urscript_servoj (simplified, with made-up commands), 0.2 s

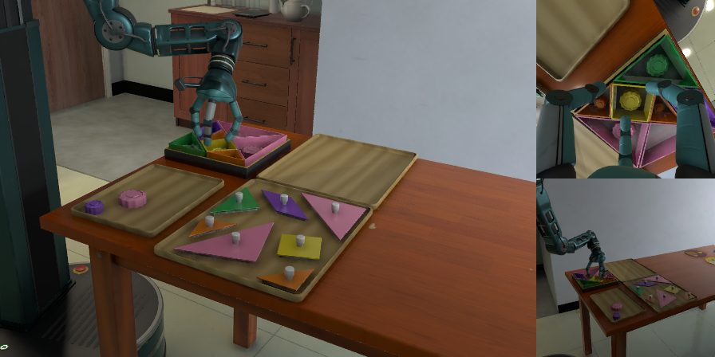R joints -20 13 81 -44 -108 -87, 420 36 73, -9 -9 -99, -10 99 -8, 67, tips 0 -41 152, 37 21 152, -36 21 152. Torso joints 750. Base. Camera 828 -1194 530, -19 90 -40, 97 23 4
servoj([-0.3442, 0.2343, 1.4151, -0.7668, -1.8765, -1.5133])
rq_move(139)
set_thumb([0.000, -0.041, 0.152])
set_index([0.037, 0.021, 0.152])
set_middle([-0.036, 0.021, 0.152])
set_torso([0.750])
set_base([0.000, 0.000, 0.0000])

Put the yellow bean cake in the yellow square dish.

servoj([-0.3822, 0.2654, 1.3194, -0.8314, -1.8705, -1.6226])
set_index([0.036, 0.021, 0.152])
set_middle([-0.037, 0.021, 0.152])
set_base([0.000, 0.000, -0.0002])
